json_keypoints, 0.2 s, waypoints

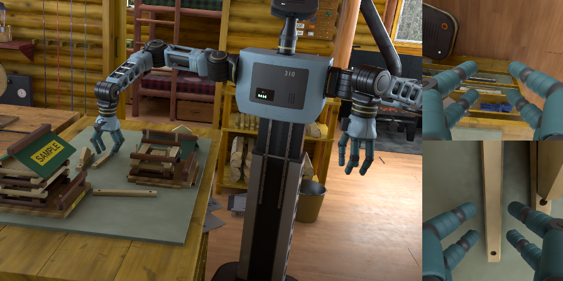R 333 -553 46, 0 0 -100, 15 -99 0, 32, tips 18 -24 131, 19 24 131, -19 24 131, -19 -24 131. L 505 287 236, 0 0 -100, 93 37 0, 32, tips 19 24 131, 19 -24 131, -19 -24 131, -19 24 131. Base. Camera 1575 269 629, -89 -31 -34, -35 93 8
{"right": {"points": [333.3, -552.7, 166.1, 329.0, -526.9, 46.1, 336.7, -578.6, 46.1], "thumb": [18.3, -24.4, 130.8], "index": [18.6, 24.1, 131.1], "middle": [-18.6, 24.1, 131.1], "ring": [-18.6, -24.3, 131.3]}, "left": {"points": [505.2, 287.3, 356.0, 529.5, 296.7, 236.0, 481.1, 277.2, 236.1], "thumb": [18.7, 24.3, 130.6], "index": [18.6, -24.0, 131.3], "middle": [-18.6, -23.9, 131.2], "ring": [-18.6, 24.4, 131.3]}, "base": [0.0, 0.0, 0.000]}

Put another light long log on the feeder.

{"right": {"points": [332.7, -551.7, 146.2, 328.6, -526.3, 26.2, 336.2, -577.5, 26.2], "thumb": [18.3, -23.8, 130.9], "index": [18.6, 23.3, 130.5], "middle": [-18.6, 24.3, 131.2], "ring": [-18.6, -24.2, 131.4]}, "left": {"points": [505.0, 287.3, 356.0, 529.3, 296.6, 236.1, 481.1, 277.2, 236.0], "thumb": [18.7, 24.4, 130.6], "index": [18.6, -23.6, 130.5], "middle": [-18.6, -24.2, 131.3], "ring": [-18.6, 23.6, 130.6]}}
